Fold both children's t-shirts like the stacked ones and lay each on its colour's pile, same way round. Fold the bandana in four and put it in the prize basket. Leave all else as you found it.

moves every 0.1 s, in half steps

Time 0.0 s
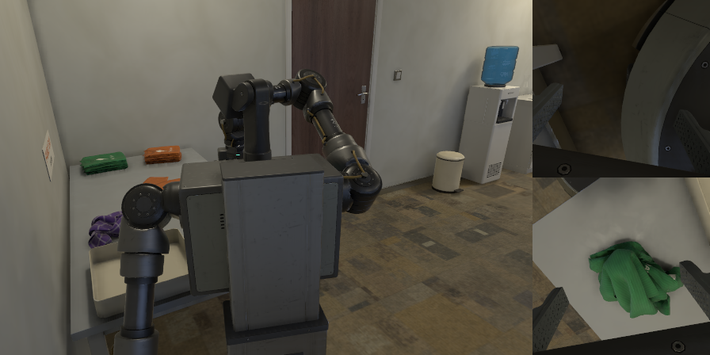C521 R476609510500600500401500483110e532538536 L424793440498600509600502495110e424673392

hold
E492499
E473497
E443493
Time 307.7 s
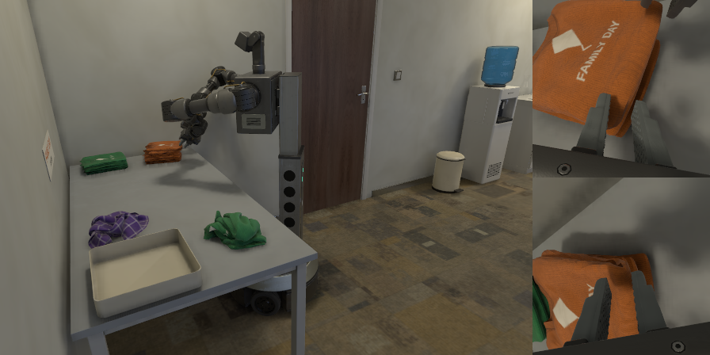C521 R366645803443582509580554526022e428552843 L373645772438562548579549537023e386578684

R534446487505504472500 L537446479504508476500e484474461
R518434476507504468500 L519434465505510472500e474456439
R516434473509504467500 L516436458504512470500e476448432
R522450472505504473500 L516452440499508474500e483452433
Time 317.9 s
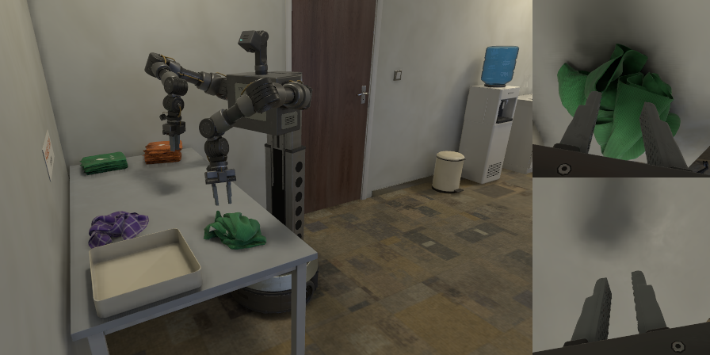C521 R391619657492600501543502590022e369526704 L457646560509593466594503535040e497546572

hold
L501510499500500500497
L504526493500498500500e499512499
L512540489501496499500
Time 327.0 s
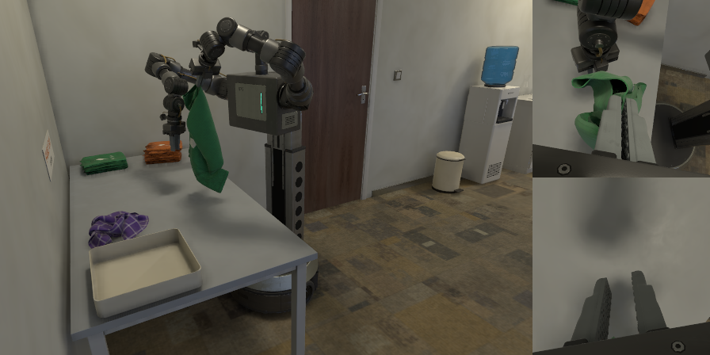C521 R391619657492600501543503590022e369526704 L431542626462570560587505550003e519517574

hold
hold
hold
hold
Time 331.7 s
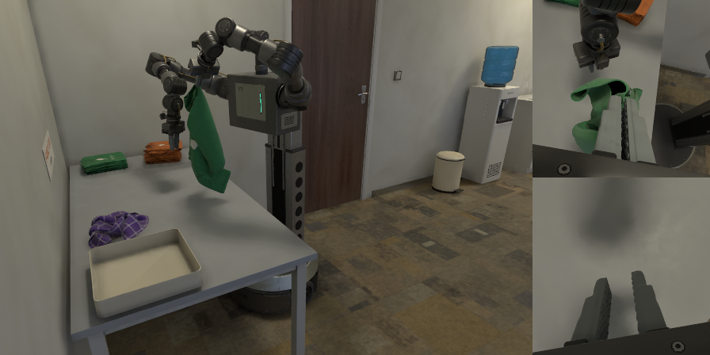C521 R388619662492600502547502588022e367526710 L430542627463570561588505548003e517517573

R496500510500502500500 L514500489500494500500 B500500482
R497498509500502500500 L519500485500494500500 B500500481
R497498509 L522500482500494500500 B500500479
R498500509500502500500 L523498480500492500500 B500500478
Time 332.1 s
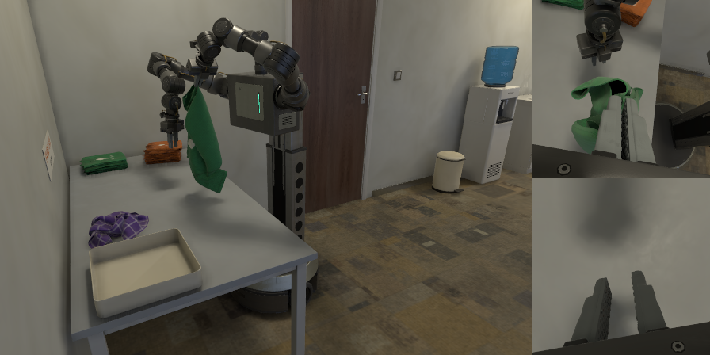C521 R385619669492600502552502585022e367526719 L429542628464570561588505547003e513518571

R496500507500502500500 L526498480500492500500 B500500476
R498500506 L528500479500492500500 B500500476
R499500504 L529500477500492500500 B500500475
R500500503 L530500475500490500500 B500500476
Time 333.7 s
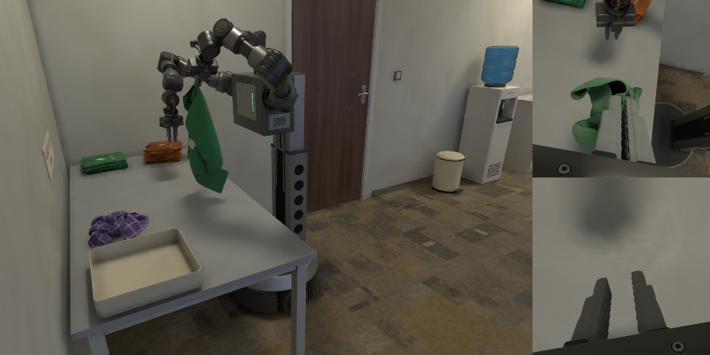C521 R378619695492600504570502572022e371526747 L429542628464571561588504547003e507524562

R503500490 L511500492500496500500
R502500492 L508498493
R501500494 L506500497500498500500
R500500496500498500500 L504500497
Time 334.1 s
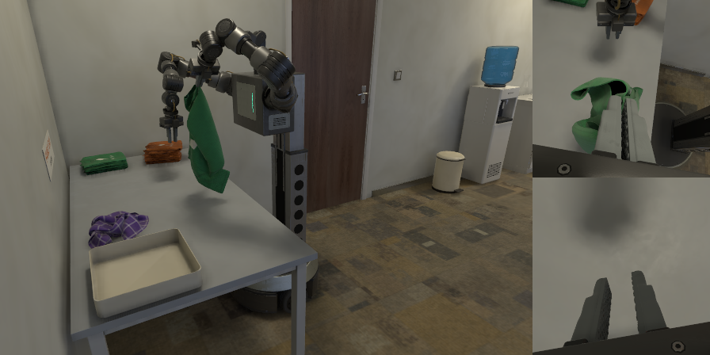C521 R379619694492600504569502573022e371526745 L431542626463571560587504549003e509525562

hold
hold
hold
hold
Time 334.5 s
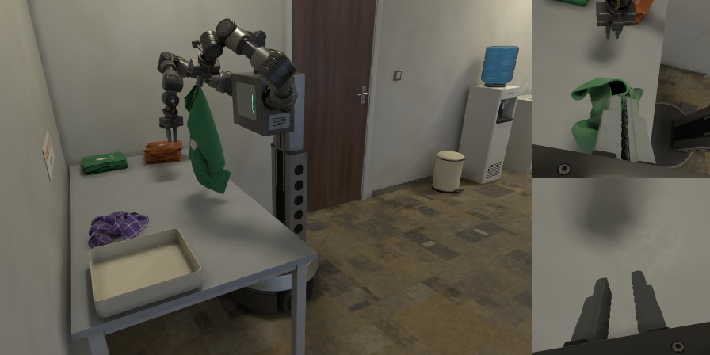C521 R379619693492600504568502573022e371526745 L431542626463571560587504549003e509525561

hold
hold
hold
hold
R500496500
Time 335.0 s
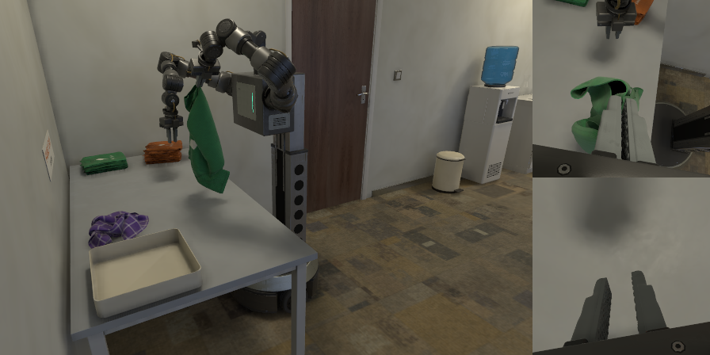C521 R379619693492600504568502573022e371526745 L431542626463571560587504549003e509525561

R500490500e500490500 L500500500e502498496
R500482500e500482500 Le503494495
R500474500e500474500 Le504488493
R502468501e500468500 L502502501e505486491
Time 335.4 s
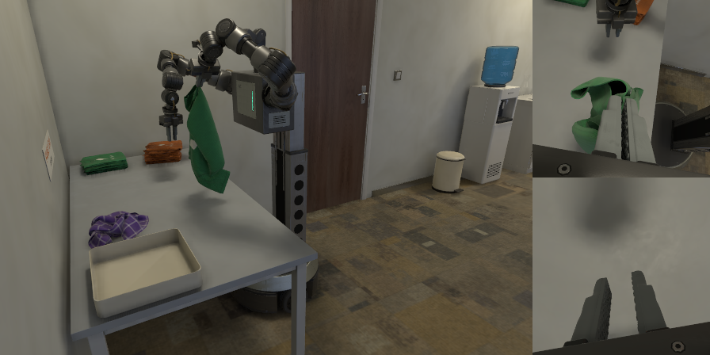C521 R379616693492600504568502573022e371523745 L431542626463571560587505549003e509523561

R500462500e500462500 L502502501e506484489
R500458500e500458500 Le508482490
R500458500e500458500 Le505480491
R502458501e500458500 Le505480491
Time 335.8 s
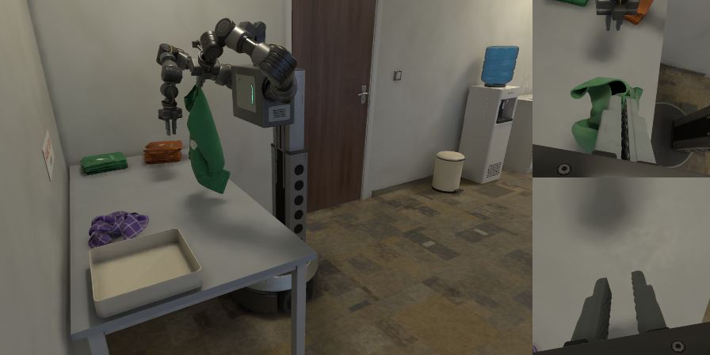C521 R379609693492600504568502573022e371515745 L431542626463571560587504549003e511520559

R502460501e500460500 L500500500e504480493
R500464500e500464500 Le506482494
R500470500e500470500 L500498500e503486495
R500478500e500478500 Le502488496
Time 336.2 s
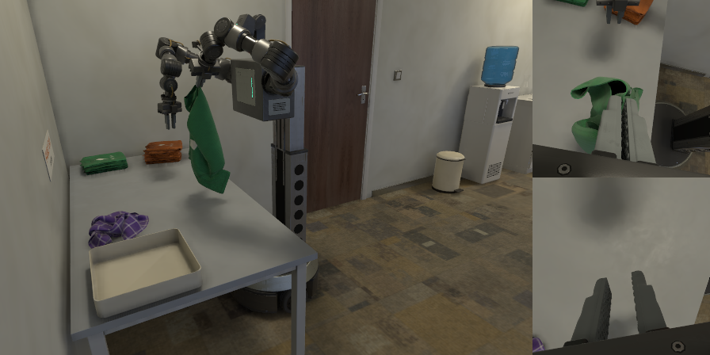C521 R379602693492600504568502573022e371508745 L431542626463571560587504549003e511516558

R500486500e500486500
hold
hold
hold
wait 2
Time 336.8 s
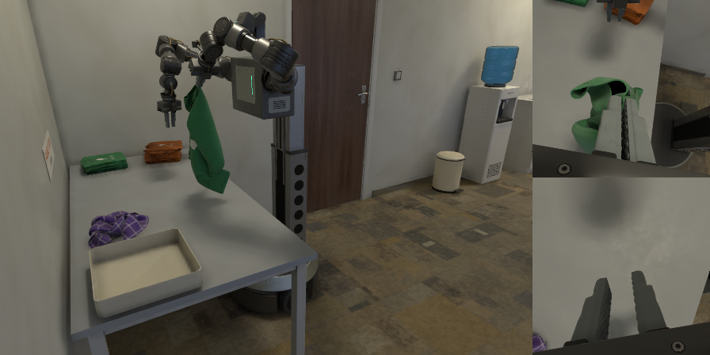C521 R379599693492600504568502573022e371506745 L431542626463571560587505549003e511515558

hold
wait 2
R513498498488504493540
R527494492476506485540
R534492491468508480540
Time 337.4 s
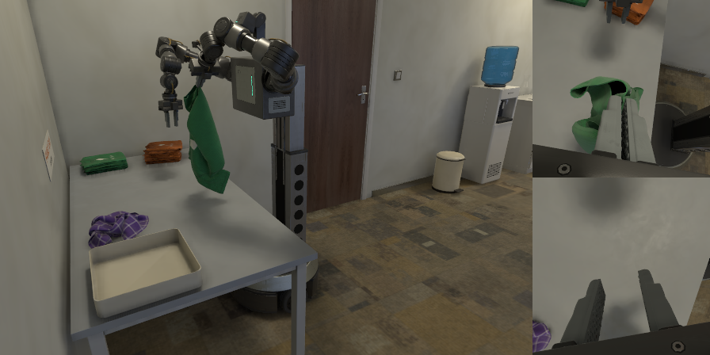C521 R382599692498600494570505571042e370508750 L431542626463570560587504549003e511515558

R534492491468508480532
R534492491469510478500
R536492488469508478500
R536492488469508478500
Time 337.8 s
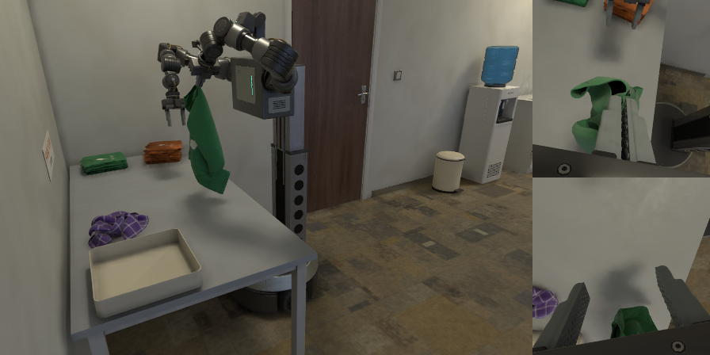C521 R389597690511595472575510565066e367514765 L431542626463571560587504549003e511515558

R536492488469508478500
R534492489470508477500
R534492491472508476500e498544563
R535492490470506475500e501548560
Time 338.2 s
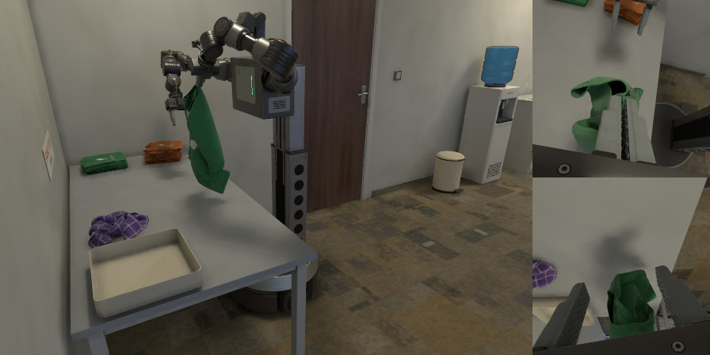C521 R395596688523585453580511559066e366523778 L431542626463571560587505549003e511515558

R536492488470506477500e503548561
R536492488470506477500e505556557
R534492489470508475500
R533492490471506473500
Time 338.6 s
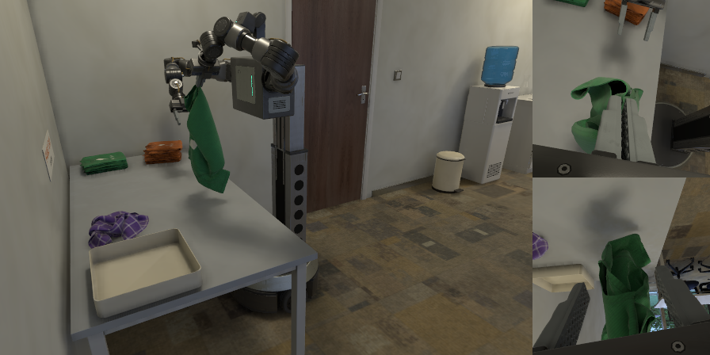C521 R402594685532572438584509554066e367533789 L431542626463571560587505549003e511515558

R534492491471506473500
R535492490472504476500
R536492488472504476500
R534492487471504473500
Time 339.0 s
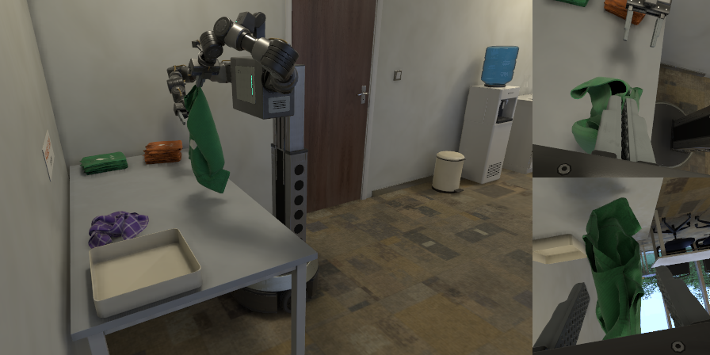C521 R409593683541550424587504549066e369545796 L431542626463571560587505549003e511515558

R533492490473504474500
R521494495482502483500
hold
R503500499498500499500
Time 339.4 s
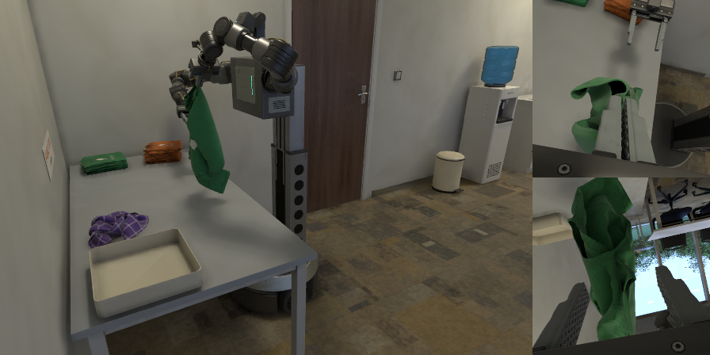C521 R412592682544538419588500548066e371553800 L431542626463571560587505549003e511515558

R501502498
hold
hold
hold
hold
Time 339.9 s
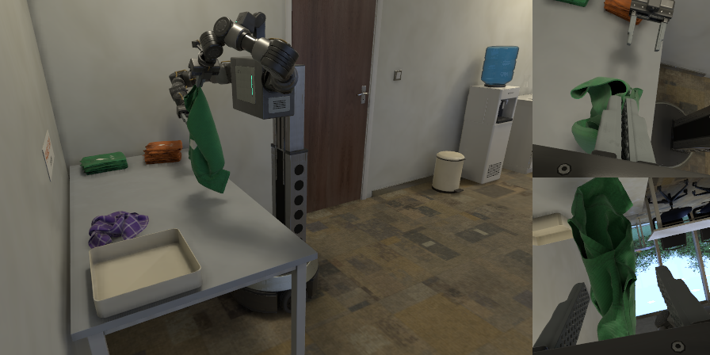C521 R413592682544538418588500548066e371553799 L431542626463571560587505549003e511515558

hold
hold
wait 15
R513492480501502498478
R527486460502502496500e481496451
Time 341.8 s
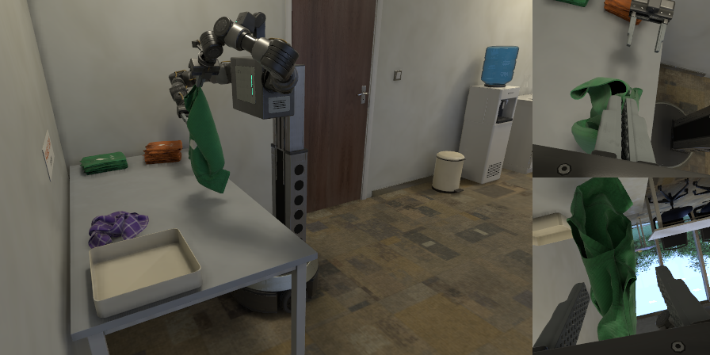C521 R414591680544538418588499547063e371553798 L431542626463571560587505549003e511515558

R537482445503502495500e477498430
R536482442503502495500e478496428
R535482444503502495500
R534480446503502495500
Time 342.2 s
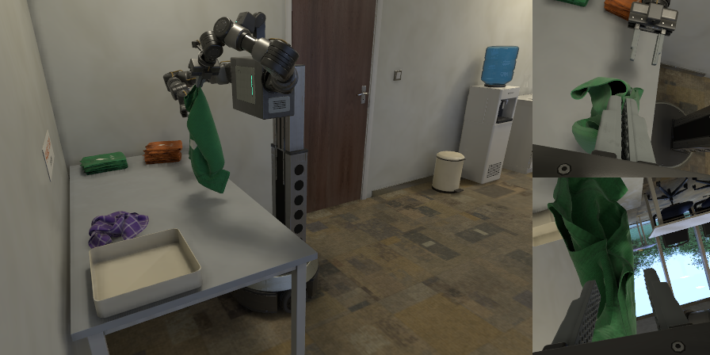C521 R421588668544538419589495546044e366553784 L431542626463571560587504549003e511515558

R533482448503504495500
R533484448503504495500
R531494447503504495497
R526504444503502495500
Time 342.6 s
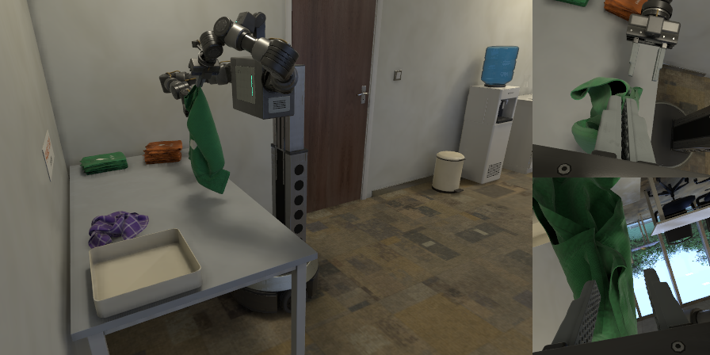C521 R427586658544538418589491544044e364553770 L431542626463571560587505549003e511515558

R524512443503502495500e501510428
R523512446501502494500e504512434
R516508466
R508502486501502498500
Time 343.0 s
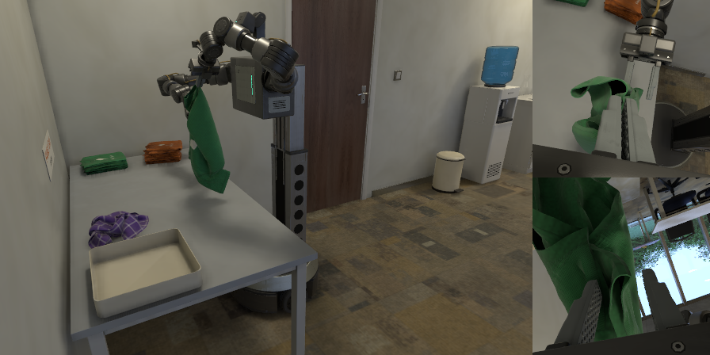C521 R431588649544537418590487543041e364555758 L431542626463571560587504549003e511515558

hold
hold
hold
hold
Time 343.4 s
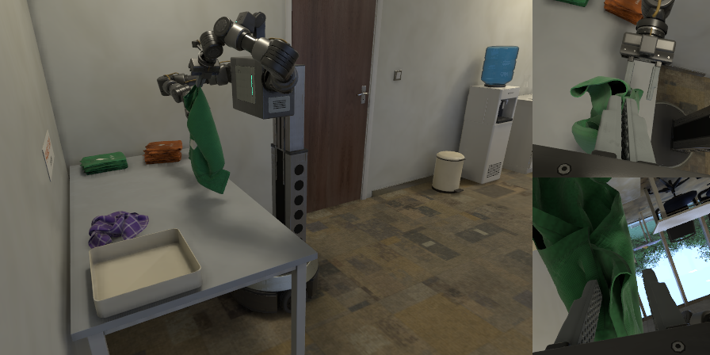C521 R431588649544538418590487542041e364555757 L431542626463571560587505549003e511515558

hold
R500500500
hold
hold
hold
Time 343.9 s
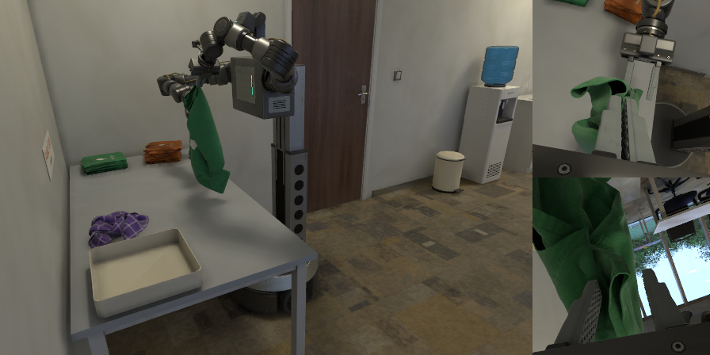C521 R431588649544538418590487542041e364555757 L431542626463571560587505549003e511515558

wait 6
R498500499500500500481
R498500499500500500466
R498500499
R498498499
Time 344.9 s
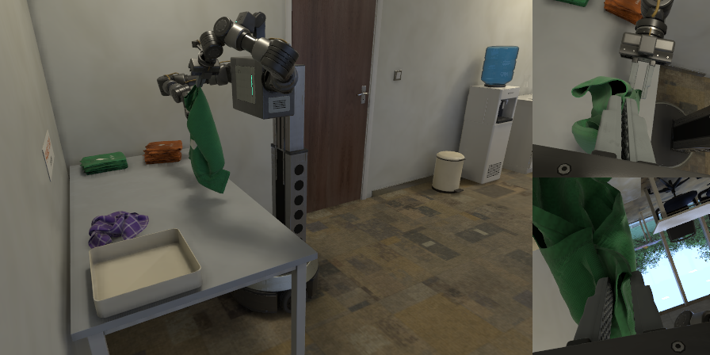C521 R430588649544538418590487542012e364555757 L431542626463571560587505549003e511515558

R498498499500500500481
hold
hold
hold
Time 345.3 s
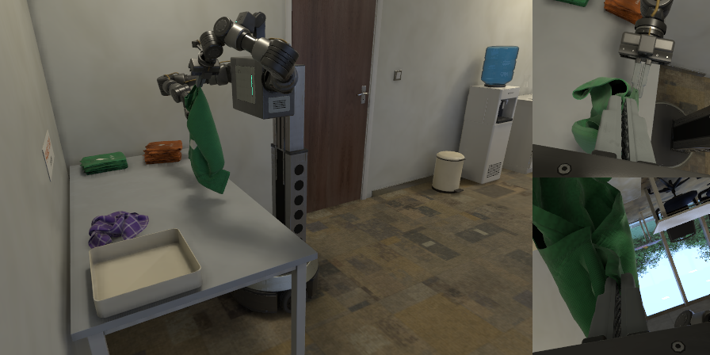C521 R430587648544538418590487542003e364555757 L431542626463571560587505549003e511515558

hold
hold
hold
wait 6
R498498504
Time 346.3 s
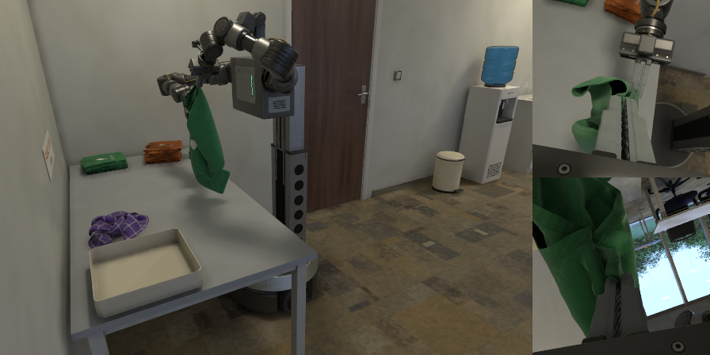C521 R430587648544538418590487542003e364555757 L431542626463571560587505549003e511515558

R486480522504498505500
R472462539509498509500
R463448551511496513500
R464448553513496514500
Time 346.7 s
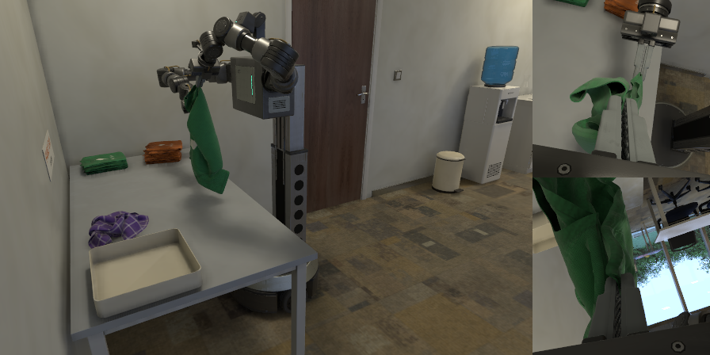C521 R425580656543545421590490543003e363545763 L431542626463571560587504549003e511515558

R464448553513496514500
R464448549513496514500
R466446541513496514500e512410541
R468442533515496515500e517406527
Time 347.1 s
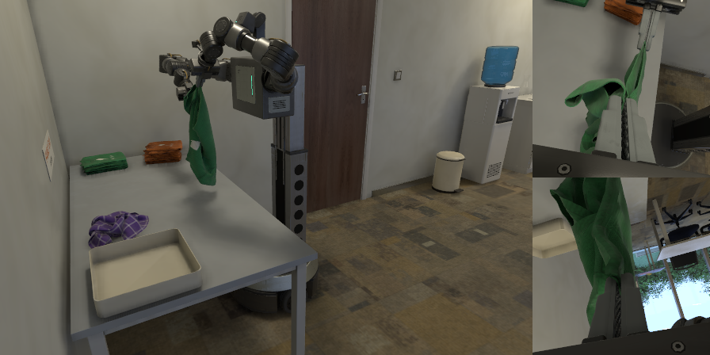C521 R418570665540555427589495545003e364528773 L431542626463571560587504549003e511515558

R471442528517496514500e519410519
R469440527519498515500e520422513
R471442528519498515500e523426512
R472438526517496514500e526426510
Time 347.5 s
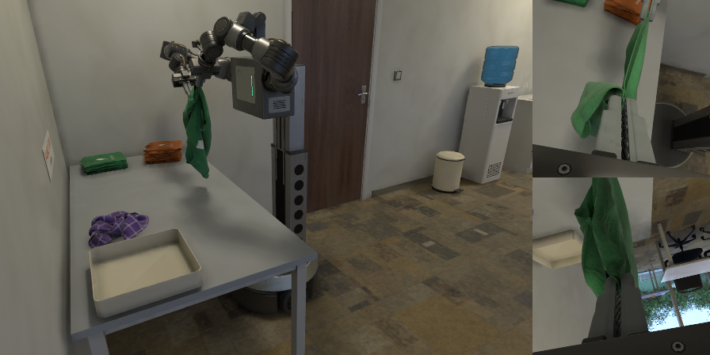C521 R412558671535567435589498546003e368512776 L431542626463570560587505549003e511515558

R476434519519496515500
R478428511522498514500
R483424507522498514500
R485428503520498513500
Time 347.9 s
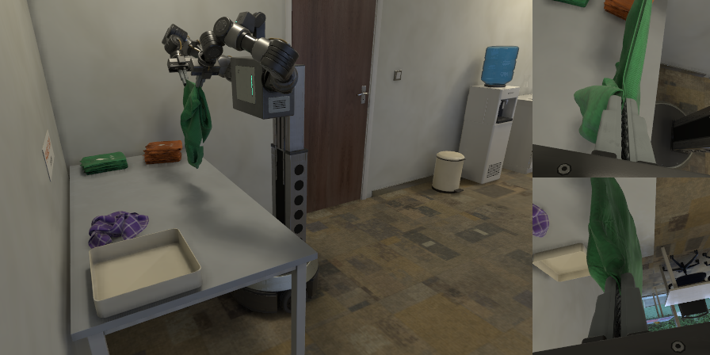C521 R408546673530577445588499547003e375496774 L431542626463570560587505549003e511515558

R492452502513498509500
hold
hold
R496500503
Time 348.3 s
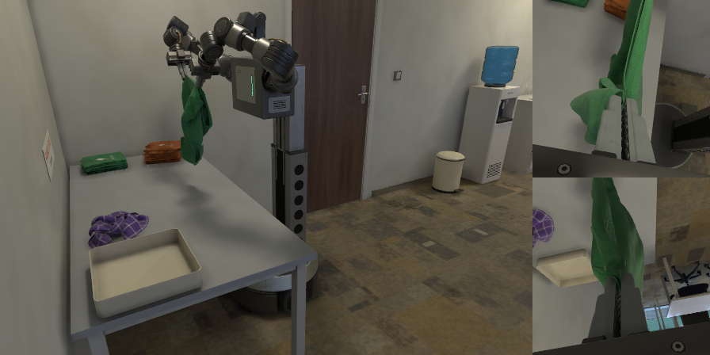C521 R407540673528582450588500548003e378490772 L431542626462570560587505549003e511515558

hold
hold
hold
hold
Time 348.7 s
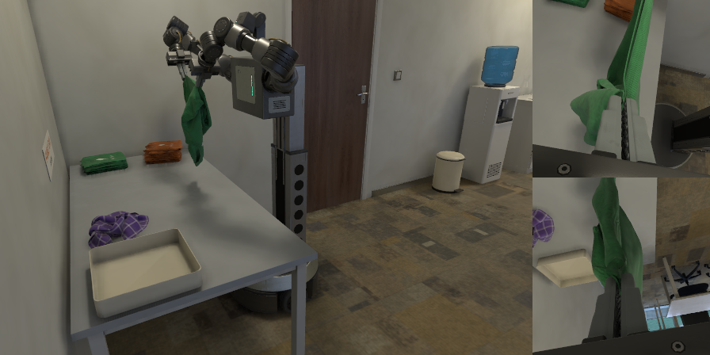C521 R407540673528582450588500548003e378490772 L431542626462570560587505549003e511515558

hold
hold
hold
hold
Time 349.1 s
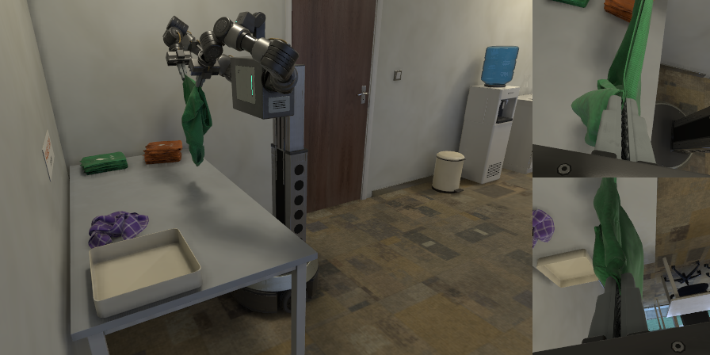C521 R407540673528582450588500548003e378490772 L431542626462570560587505549003e511515558

hold
hold
hold
hold
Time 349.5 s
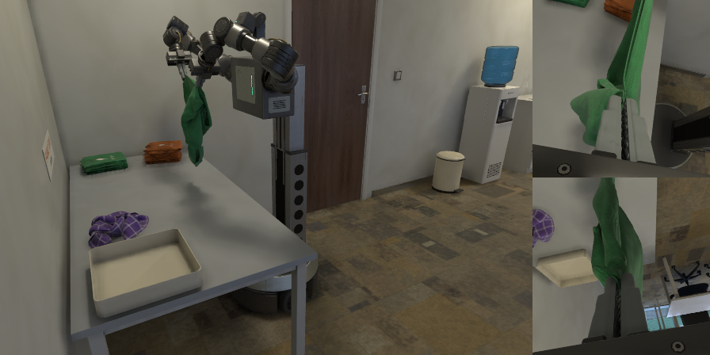C521 R407540673528582450588500548003e378490772 L431542626462570560587505549003e511515558

hold
hold
hold
hold
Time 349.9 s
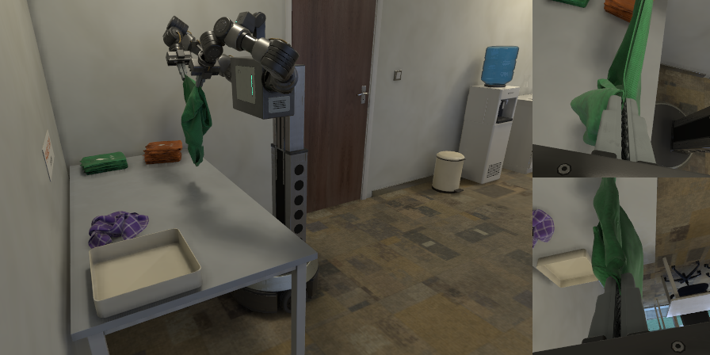C521 R407540673528582450588500548003e378490772 L431542626462570560587505549003e511515558

hold
hold
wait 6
R499490497494500499500 L494524515507500504500
R498480495490500497500 L488548530517500507500
